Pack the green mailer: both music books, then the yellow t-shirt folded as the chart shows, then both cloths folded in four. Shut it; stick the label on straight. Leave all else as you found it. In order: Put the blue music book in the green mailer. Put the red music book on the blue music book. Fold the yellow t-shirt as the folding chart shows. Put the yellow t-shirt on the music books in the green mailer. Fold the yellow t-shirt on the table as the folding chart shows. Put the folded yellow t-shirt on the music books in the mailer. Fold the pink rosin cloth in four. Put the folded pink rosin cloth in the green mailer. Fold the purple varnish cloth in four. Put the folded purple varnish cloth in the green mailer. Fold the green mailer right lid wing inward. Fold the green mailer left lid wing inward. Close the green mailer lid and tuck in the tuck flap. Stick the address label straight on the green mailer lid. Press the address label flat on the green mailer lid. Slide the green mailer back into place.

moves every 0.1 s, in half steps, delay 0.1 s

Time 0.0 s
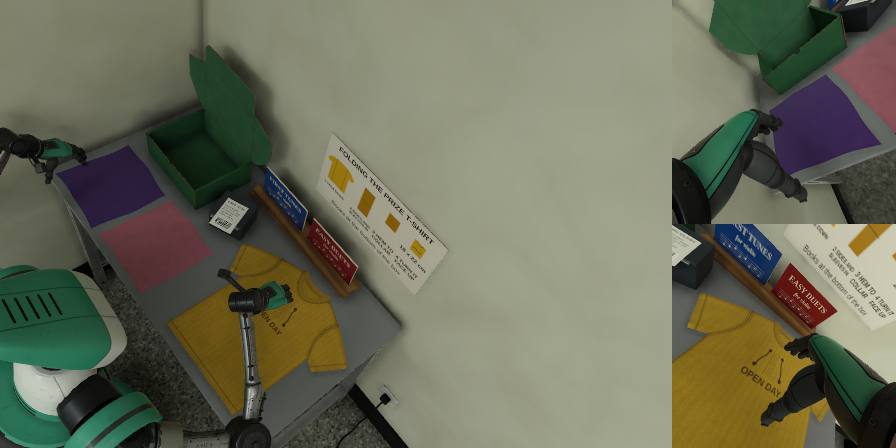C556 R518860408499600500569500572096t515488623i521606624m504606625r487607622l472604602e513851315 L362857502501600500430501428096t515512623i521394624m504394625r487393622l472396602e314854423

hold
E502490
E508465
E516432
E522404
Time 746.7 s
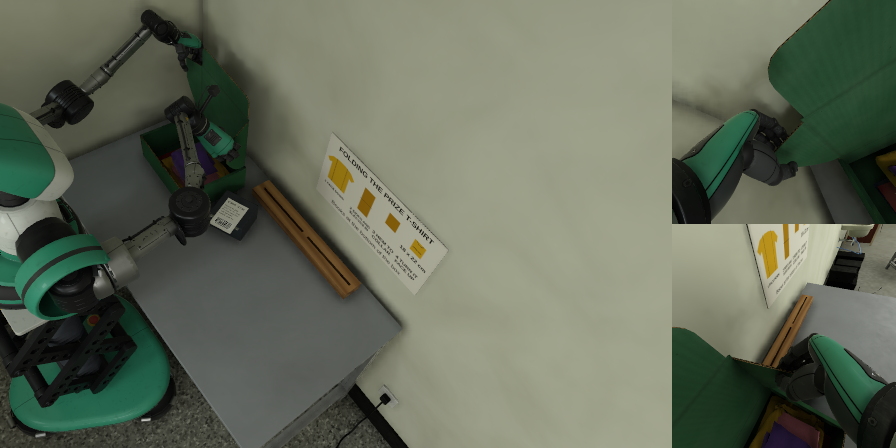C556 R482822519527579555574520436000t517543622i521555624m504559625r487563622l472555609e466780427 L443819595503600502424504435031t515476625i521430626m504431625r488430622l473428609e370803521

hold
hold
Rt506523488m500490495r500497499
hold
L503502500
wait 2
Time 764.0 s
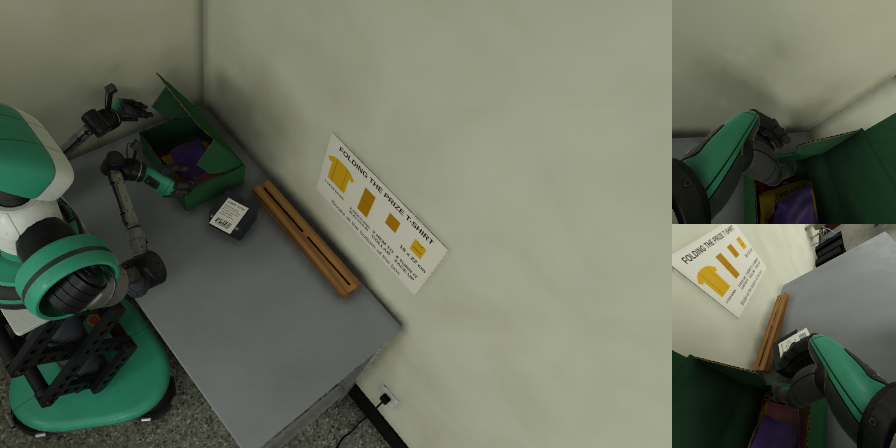C556 R452843501563538567564523427028t515526624i521568625m504568625r488569622l472571609e436839414 L412837555578546543558472424028t515475624i521432626m504432625r487431621l473429609e330852471

hold
hold
L500500500
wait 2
L499500502 B498500501
B489499505
B474498512
B460496518
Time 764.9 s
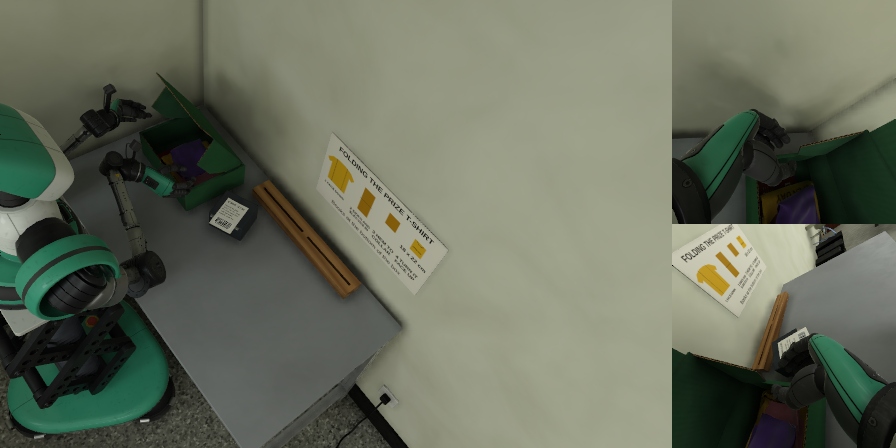C556 R448844500562539568565523428028t515526624i521568625m504568625r488569622l472571609e432839411 L408838554577547543560472425028t515475624i521432626m504432625r487431621l473429609e326852467

B455496520
B460496517
L503500500 B474498511
hold
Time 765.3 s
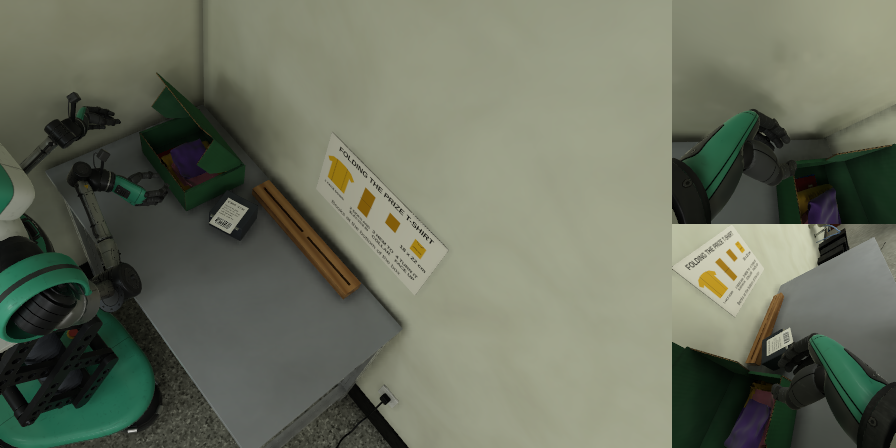C556 R430842489559538572569523431028t515526624i521568625m504568625r488569622l472571609e422839402 L387836540575545548563472427028t515475624i521432626m504432625r487431621l473429609e313852453

hold
hold
hold
hold
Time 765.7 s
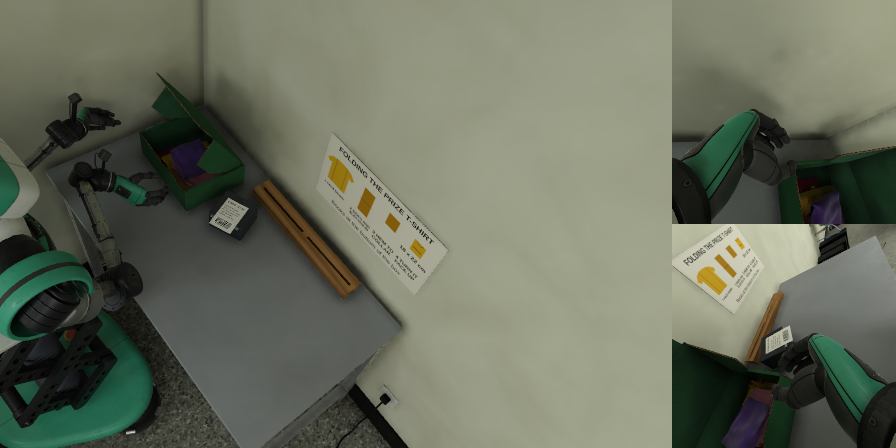C556 R432843492558539571569523431028t515526624i521568625m504568625r488569622l472571609e422839403 L389838543575547547563472428028t515475624i521432626m504432625r487431621l473429609e313852453

hold
hold
hold
hold
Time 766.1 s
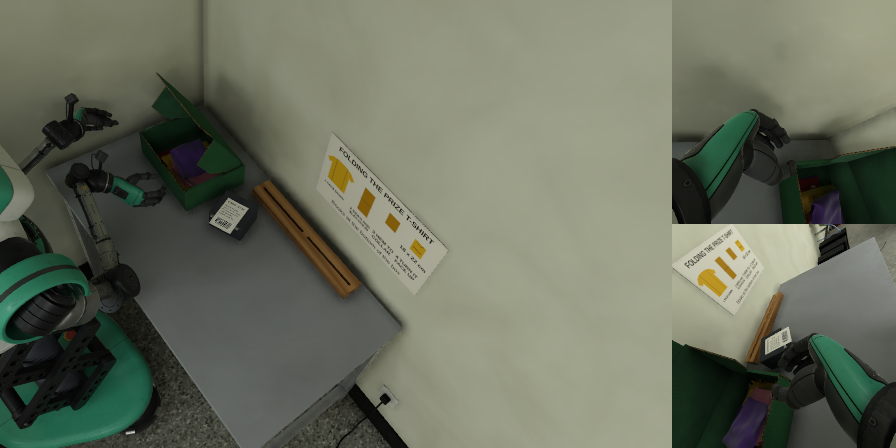C556 R432843491558539571569523431028t515526624i521568625m504568625r488569622l472571609e421839402 L388837542575546547563472428028t515475624i521432626m504432625r487431621l473429609e312852453

hold
R499490499497498497500t500499500i500501500m500501500r500501500l500501500 L499490499m500501500r500501500l500501500
R501482501491494494500t500498500m500502500l500502500e499500501 L501480499499500501500i500501499m500501500
R503476506487492490500i500501500r500501500e497498503 L504472501t500499500
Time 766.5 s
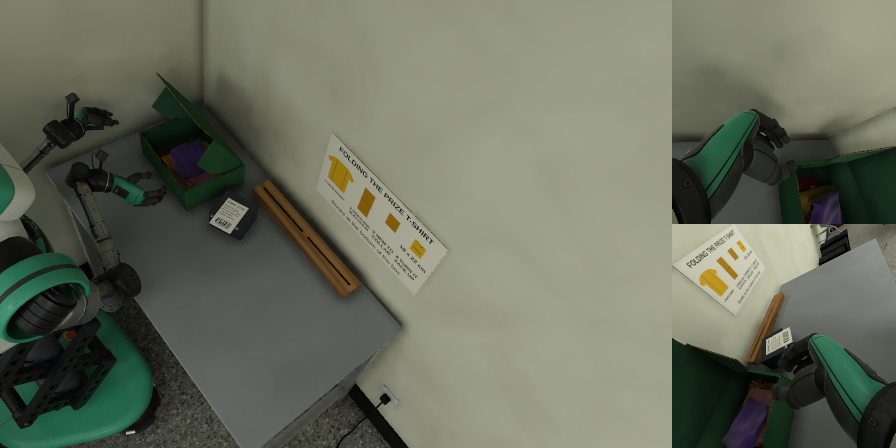C556 R432841491558539571570520432029t515525624i521569625m504569625r488570622l472572609e422838403 L388835542575547547563472428028t515475624i521432626m504432625r487432621l473430609e313852454

R504472507484490490500t500498500i500502500r500502500l500502500e500496506 L506466503497502503500i500501500m500501500r500501500l500501500
R503466508481490488500m500501500e504494507 L506460503497502503500t500497500i500503500
R503462508480488486500t501498500i500502500m500501500r500502500e507492507 L507456501497502503500t500499500i500501500m500501500r500501500l500501500
R503458508479486485500m500501500l500501500e511490508 L509452503499502504500t500498500i500501500m500501500
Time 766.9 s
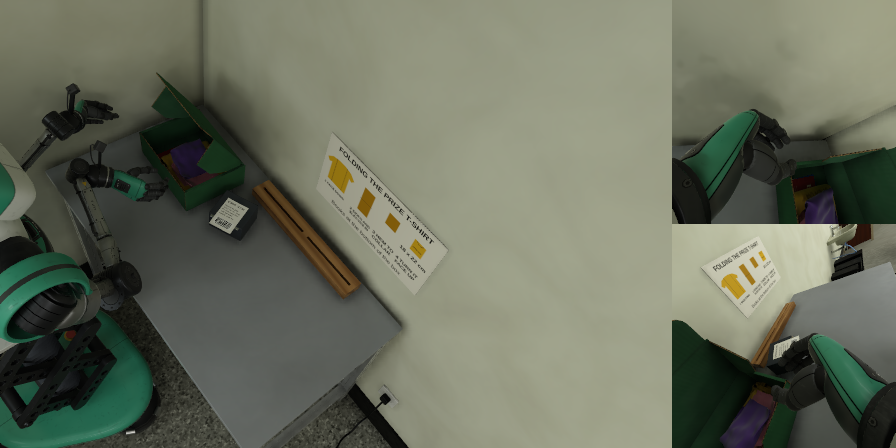C556 R432835493556544571577505436033t515523624i521571625m504571625r488572622l472573609e422837404 L390828542574549546563472428024t515472624i521434625m504433625r487433621l472431609e318851460

R504454510477484483500t500498500i500501500m500502500r500501500l500502500e516486510 L509448503496502504500t500494499i500503499m500503499r500501500l500501500
R504454510476484482500r500501500 L509448503496500504500t500499500i500501500m500501500
R506452511476484482500t500498500i500501500m500502500r500502500l500502500 L509444503497500503500t500496499i500503499m500501499r500501500l500501500
R506452511476484482500i500501500r500501500l500501500 L509446503497502503500t500501500i500499500m500499500
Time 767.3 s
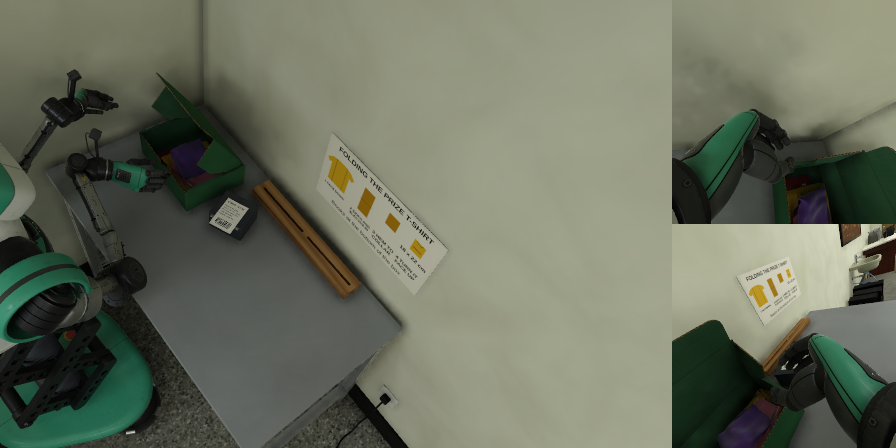C556 R433826495554549569583485446036t515521624i521572625m504573625r488573622l472575609e426834406 L391817543573552544563472428019t515470624i521436625m504435625r487434621l472431609e326848468

R504452513474484481500t500498500i500502500m500501500r500501500l500501500 L509446503496502504500t500503501i500498501r500501500l500501500
R506454514474484481500r500501500l500501500e533468515 L510448504497502506500t500499500i500500501m500500501e535474548
R506456514476484482500m500501500e537464516 L510450504499502504500t500501501i500500501e530472546
R506458514477484483500e537460516 L509454506497502503500t500497499i500502499m500501500e530472541
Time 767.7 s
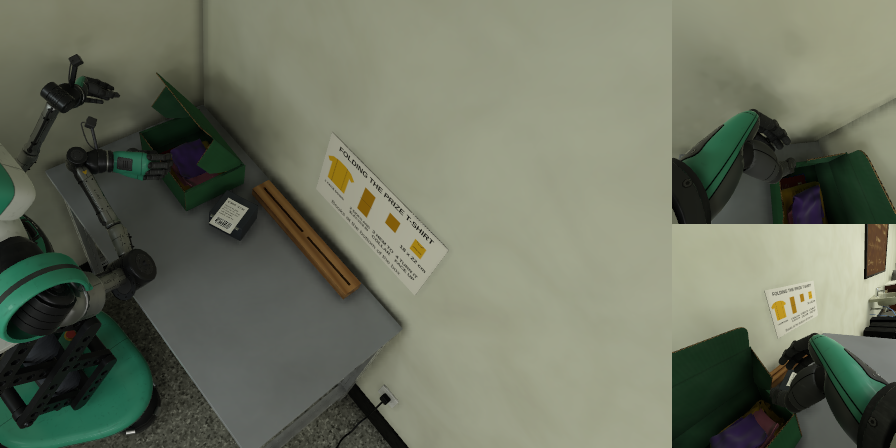C556 R434816497553554566585465461039t515520624i521574625m504574625r488574622l472576609e433827410 L393806544572555542563473428020t515470624i521436626m504435625r488434621l472432610e333843478

R506458514477486483500e536456515 L510456504497502503500t500501501i500500499
R504456515477486483500e537448516 L511454503497500503500t500501500
R503456517476484485500e537444516 L513452504497500503500i500499500
R503456520476484485500e534442516 L513450507497502503500e544464529
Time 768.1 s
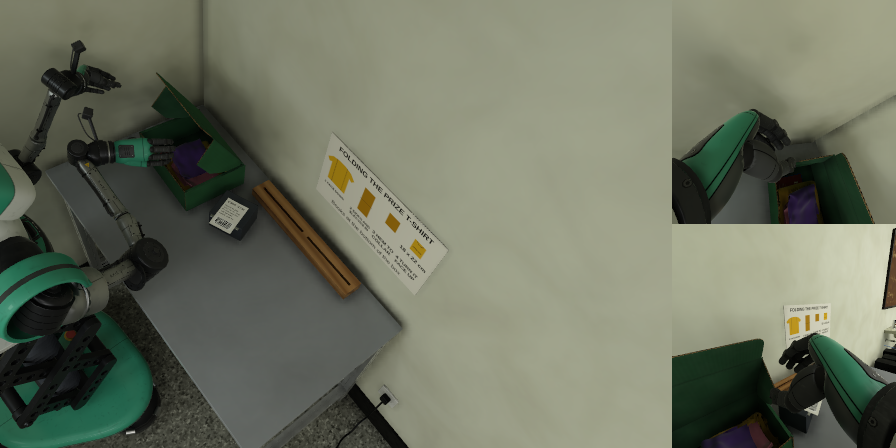C556 R435808501552558562583449477040t515520624i521574625m504574625r488575622l472576609e440817413 L395797544571558540563472428020t515470624i521436625m504435625r488435621l472432610e340837485

R505456521474484483500e526448514 L514448508497502503500e583470497
R503454523476484482500e517456511 L516452507497500503500e607472473
R505456524476484482500e513460510 L518456504497500503500e603468469
R503460525476484485500e513462510 L517458503499500504500e580464478
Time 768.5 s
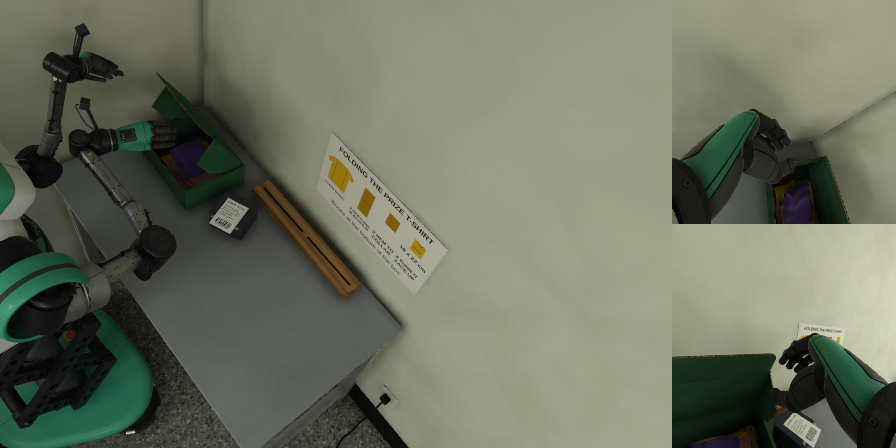C556 R436799505553562558577436497040t515520624i521574625m504574625r488575622l472576609e444807416 L398787546570560538563472428021t515471624i521436625m504435625r488435621l472432610e358830483

R503464528474484483500 L513462504499502504500e562464485
R503466531476484482500 L509470506e544470489
R506472534476484482500 L507478504e530478492
R509480537476484482500e510462504 L506486503e517486497
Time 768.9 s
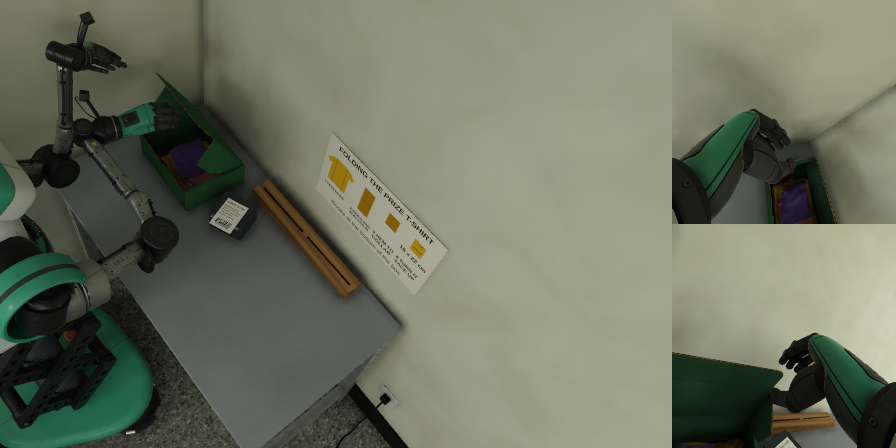C556 R437792512555565552568429518040t515520624i521574625m504574625r488575622l472576609e446800418 L401781547570562537563472427021t515471624i521436625m504435625r488435621l472432610e368823481

R513484541476482482500e510460504
R518488548473482482500e507458504
R521492551474484483500t500501500r500499500e504450507
R522500541486490489500i500499500m500499500e504458504
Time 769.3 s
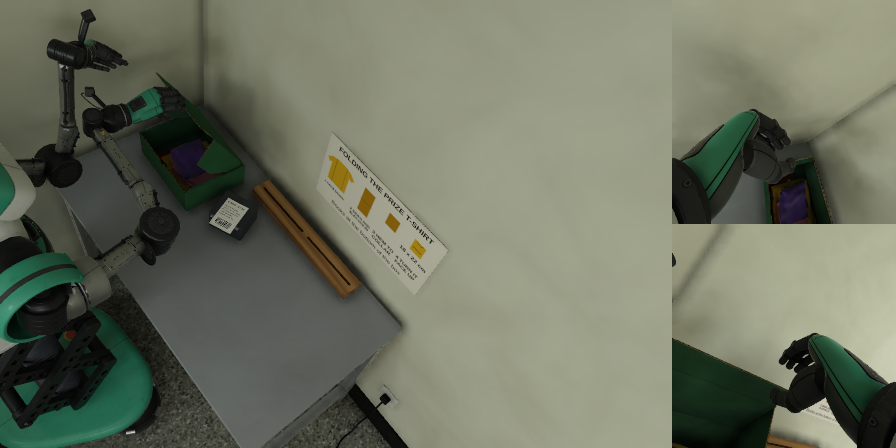C556 R440790521558567546555426539040t515520624i521574625m504574625r488574622l472576609e447790419 L401780547570562537563472427021t515471624i521436625m504435625r488435621l472432610e369823481

R522506527496494496500t500502500i500498500m500498500l500498500e503474503
R521518518501498499500t500504500m500499500r500499500
R520526514t500501500m500498500r500498500l500498500
R517536511501500499500t500502500i500499500
